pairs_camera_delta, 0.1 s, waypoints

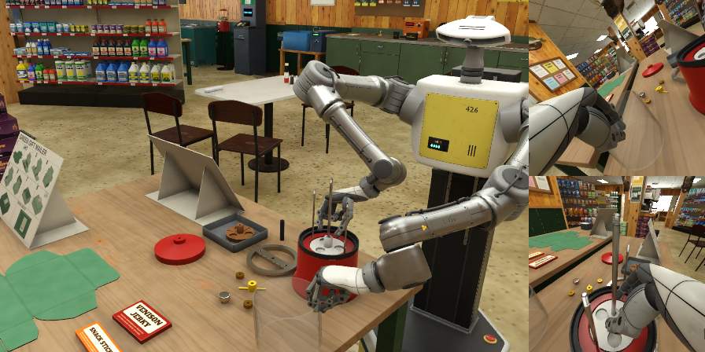R 183 150 1273, -34 94 -5, -76 -25 60, 22, tips 14 24 134, 17 78 135, 7 47 79, -11 43 71. L 128 297 1032, -34 82 46, 88 45 -15, 0, tips 17 -43 133, 26 -58 135, 7 -56 135, -11 -47 60. Base. Camera 794, 0 -93 -37

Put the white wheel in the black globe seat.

R: position x=+0 y=-121 z=-48 rotation rx=-0.1 ry=+0.5 rz=+0.1 grip=-1 thumb thumb_x=+0 thumb_y=+0 thumb_z=+0 index index_x=+0 index_y=+0 index_z=+0 middle middle_x=+0 middle_y=+1 middle_z=+0 ring ring_x=+0 ring_y=+0 ring_z=-1 | L: position x=+0 y=-1 z=+0 rotation rx=-0.2 ry=-0.4 rz=+0.3 thumb thumb_x=-3 thumb_y=-38 thumb_z=-22 index index_x=-5 index_y=+22 index_z=-11 middle middle_x=-2 middle_y=+23 middle_z=-17 ring ring_x=+0 ring_y=+1 ring_z=+0 | base forward=+0 left=-1 turn_left=+0.0
